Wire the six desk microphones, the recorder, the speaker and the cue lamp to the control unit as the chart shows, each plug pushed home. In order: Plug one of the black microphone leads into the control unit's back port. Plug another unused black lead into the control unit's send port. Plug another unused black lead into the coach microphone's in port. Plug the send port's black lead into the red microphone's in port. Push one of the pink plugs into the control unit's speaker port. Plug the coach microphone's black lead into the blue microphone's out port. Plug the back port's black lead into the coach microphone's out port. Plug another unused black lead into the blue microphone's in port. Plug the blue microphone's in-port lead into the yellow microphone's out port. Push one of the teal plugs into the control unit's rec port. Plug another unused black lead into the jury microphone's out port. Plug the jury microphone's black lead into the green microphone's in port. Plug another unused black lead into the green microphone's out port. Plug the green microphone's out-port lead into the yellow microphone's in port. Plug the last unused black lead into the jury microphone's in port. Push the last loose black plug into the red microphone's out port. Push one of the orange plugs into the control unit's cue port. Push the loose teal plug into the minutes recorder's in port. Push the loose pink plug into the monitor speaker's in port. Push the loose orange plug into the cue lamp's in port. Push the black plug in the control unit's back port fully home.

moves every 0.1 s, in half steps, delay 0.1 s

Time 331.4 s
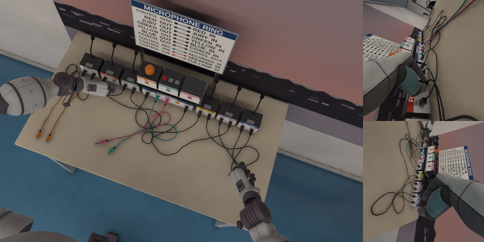C570 R589815309554571546435500576011t521535653i523580655m509554592e601735162 L435857421533580550406525521001t517457653i524428655m509444579e325760336

L508500516
L504502511
L503498509
hold
hold
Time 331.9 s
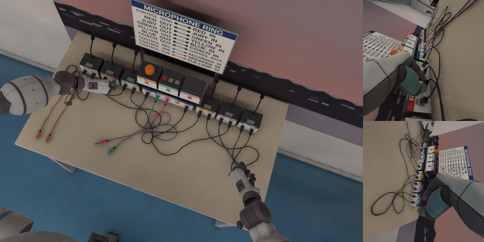C570 R589815309554571546435500576011t521535653i523580655m509554592e601735162 L436856423533580550406526521001t518457653i524428655m509444579e327761337

hold
hold
hold
L502502506t506477492i504522491
L503502509t507467487i506531486
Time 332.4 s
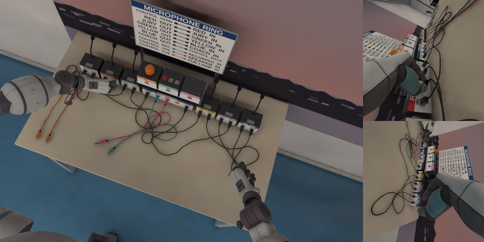C570 R589815309554571546435500576011t521535653i523580655m509554592e601735162 L437856424533580550406526521001t518457653i524428655m509444579e327761337

L505502513t507465486i506532485
L506502517i506532485
L507504519
L508504521
hold
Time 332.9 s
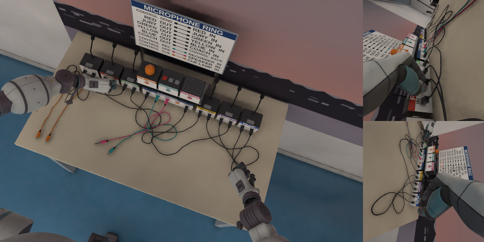C570 R589815309554571546435500576011t521535653i523580655m509554592e601735162 L437856425533580550406526521000t518457653i524429655m509444579e329761338

hold
hold
L501502508t506469488i505528487
L501502504t506472490i505525490
L499502498t506474491i504523491
L499502492t504476492i499522491
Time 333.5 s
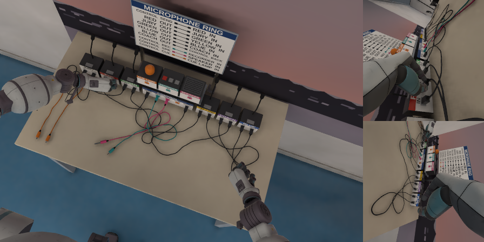C570 R589815309554571546435500576011t521535653i523580655m509554592e601735162 L437856426533580550406526521000t521457653i531429655m509444579e328761337

L500504489t503478492i497521491
Lt505479493i500521492
Li503520492
Lt507480494i502519493
Lt505485496i502515495
Lt502495499i501505499
Lt501500500i501500500
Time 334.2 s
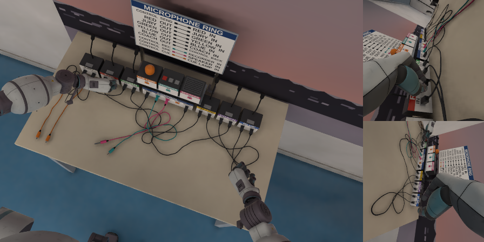C570 R589815309554571545435500576011t521535653i523580655m509554592e601735162 L437857425533580550406526521002t517458653i525427656m509444579e328761337

L499500498t501500500i500499500
Lt501500500
Lt501501500i500500499
Lt501503499i500498499
Lt502506499i499494499m500501503
Lt503508500i498491500m500503505
Li499493500m500501509
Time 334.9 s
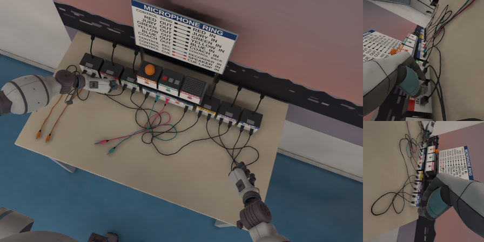C570 R589815309554571545435500576011t521535653i523580655m509554592e601735162 L437857425533580550406526521009t518463653i524422655m509445581e327761337

Lt502503500m500499506
Lm500500504
Lt501500500m499500503
L500498500
L502494499m500500503
L499484492m500500503
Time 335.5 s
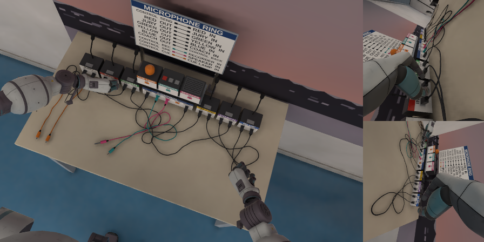C570 R589815309554571545435500576011t521535653i523580655m509554592e601735162 L437856425533580550406526521016t521468653i523416655m508446590e327761337

L494474483
L483468470502504499500
L475466460503512501500
L464478456503522501500
L458486460503530501500
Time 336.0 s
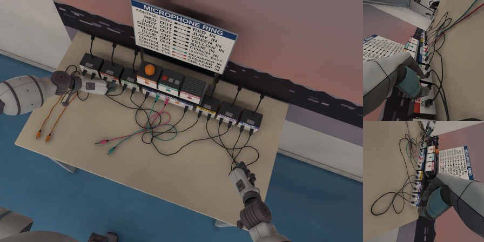C570 R589815309554571546435500576011t521535653i523580655m509554592e601735162 L433849418535579550407525526016t521468653i523416655m508446592e319755333

L452498462503536501500
L450500463502538499500
L450502463502540499500e489492493
L450500463504540500500
L453498464504540500500
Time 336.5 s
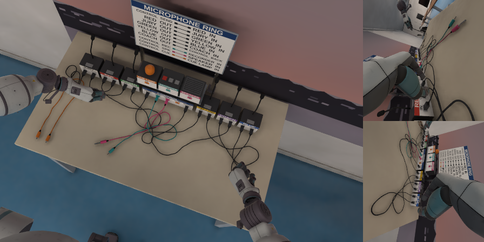C570 R589815309554571545435500576011t521535653i523580655m509554592e601735162 L422848407550577539420524555016t521468653i523416655m508446592e314753330

L451500465503540501500
L453502464502542499500
L452502467502542499500
L453502466502540499500
L453500466502540499500
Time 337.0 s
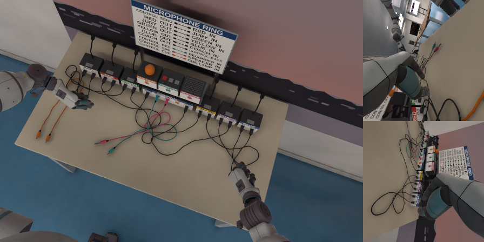C570 R589815309554571545435500576011t521535653i523580655m509554592e601735162 L410848397562575522445522581016t521468653i523416655m508446592e313753329

L453500464502540499500
L453500464502542499500
L453500466502542499500
L455500465501540497500e512494510
L455500465501540497500
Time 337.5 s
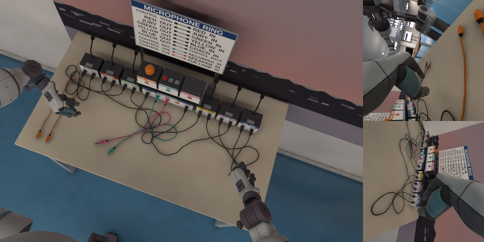C570 R589815309554571545435500576011t521535653i523580655m509554592e601735162 L398847386568573501477520595016t521468653i523416655m508446592e315752330

L455500465501542497500
L455500465501542497500
L456500467501540497500
L455498465501540497500
L457500465501542497500
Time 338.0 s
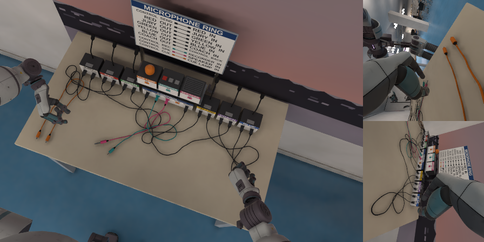C570 R589815309554571546435500576011t521535653i523580655m509554592e601735162 L386847376567571479512518598016t521468653i523416655m508446592e316751331

L460500468499542498500
L466502470499542498500
L473502478499542496500
L482502485499540496500
L488504491499540496500e531498525
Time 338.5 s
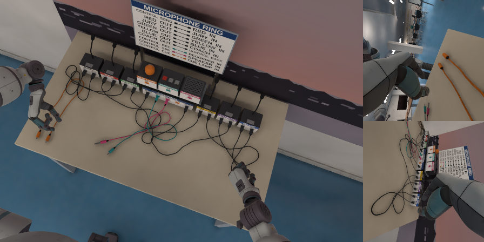C570 R589815309554571545435500576011t521535653i523580655m509554592e601735162 L376847368558568456546516587016t521468653i523416655m508446592e318751333

L494504496499542498500
L497504497499542498500
L497504497499542498500e538486529
L497504497497540497500e541478532
L497502499497540497500e544472533
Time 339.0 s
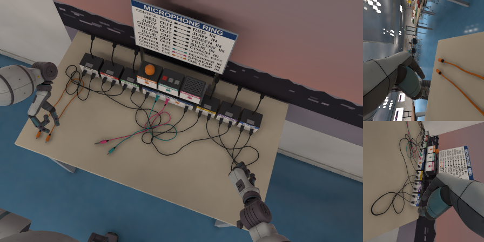C570 R589815309554571545435500576011t521535653i523580655m509554592e601735162 L373848366542566438575514565016t521468653i523416655m508446592e327749340

L498504494497542499500
L499502496499542498500
L496504495497540497500
L498504494497540497500e524492514
L498504494497540499500
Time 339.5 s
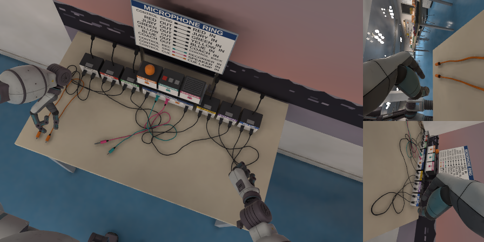C570 R589815309554571545435500576011t521535653i523580655m509554592e601735162 L372849364519563424593513534016t521468653i523416655m508446592e334746345

L500502494497540499500
L499502492496540500500e521488511
L497504492496540500500e521486511
L497508492496540500500
L497514491496538500500
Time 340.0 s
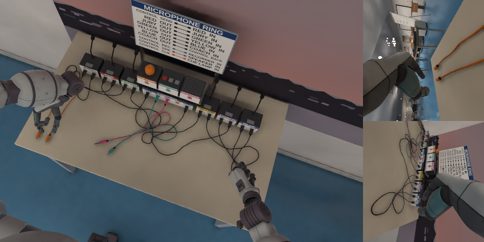C570 R589815309554571546435500576011t521535653i523580655m509554592e601735162 L370849362492560420599512499016t521468653i523416655m508446592e340744348

L493524488497536499500
L493534488497532499500
L493538488497526499500
L495530491498520501500
L496518495
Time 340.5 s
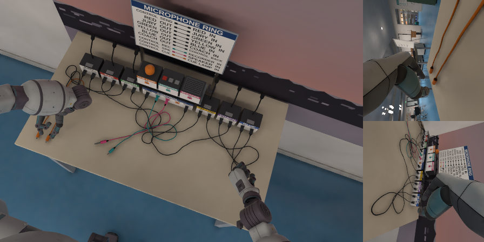C570 R589815309554571545435500576011t521535653i523580655m509554592e601735162 L367856359470557424595510471016t521468653i523416655m508446592e343746349

L497508497500504500500
hold
hold
hold
L502502499
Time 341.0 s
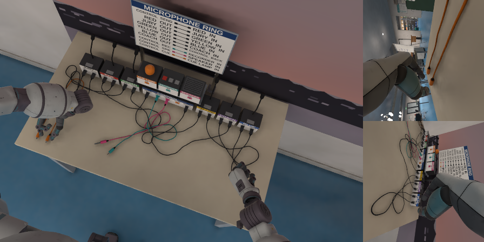C570 R589815309554571546435500576011t521535653i523580655m509554592e601735162 L366858359468557425594510467016t521468653i523416655m508446592e343746349

L503506501
L504508500500498500500
L504508500
L504510500501498497500
L503510501
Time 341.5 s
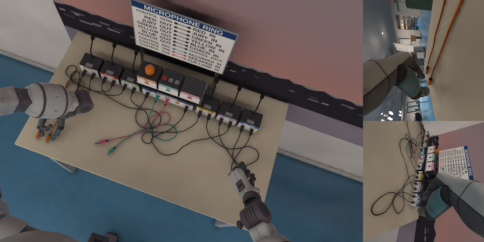C570 R589815309554571545435500576011t521535653i523580655m509554592e601735162 L367860359469557424594510468016t521468653i523416655m508446592e344748349

L500510500500498500500
L500512500
L500512500
L502510499
L500508500
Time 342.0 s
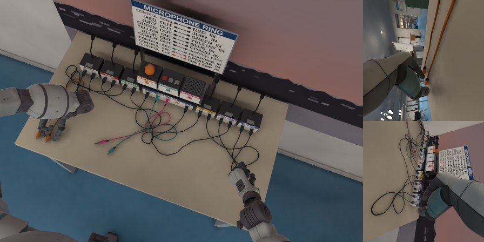C570 R589815309554571545435500576011t521535653i523580655m509554592e601735162 L368863359470557424595510469016t521468653i523416655m508446592e345750349

L500508500
L500506500
L501504502
L500506500
L500506500t502500500
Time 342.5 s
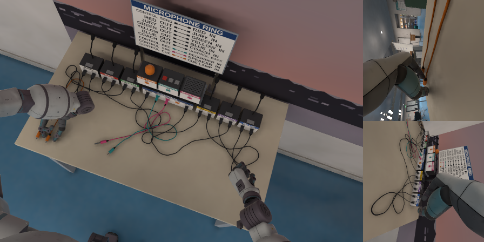C570 R589815309554571545435500576011t521535653i523580655m509554592e601735162 L368864359470557424595510469015t519467653i523416655m508446592e346751349

L500500500
Lt504501501
Lt504501501
Lt504501501
hold
Lt505501500
hold
L498506501
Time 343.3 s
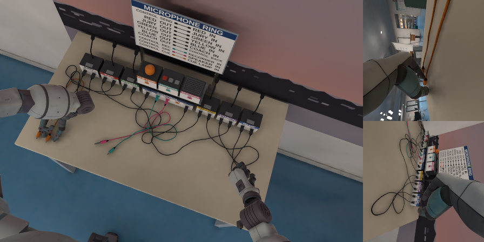C570 R589815309554571545435500576011t521535653i523580655m509554592e601735162 L368864359470557424595509469015t520467653i523416655m508446592e346751349

L498510501
L500510500t506501501
L499508498
Lt509502501
hold
Lt506499501i500502500
Lt504496500i500504500
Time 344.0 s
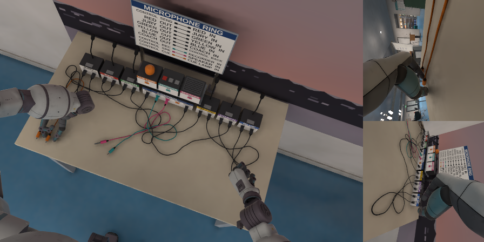C570 R589815309554571545435500576011t521535653i523580655m509554592e601735162 L368864359470557424595509469014t518466653i523417655m508446592e346751349

Lt503495500i500504500
Lt504495500i500505500
Lt504495500i501505500
Lt504495500i501506500
Lt504495500i501507500
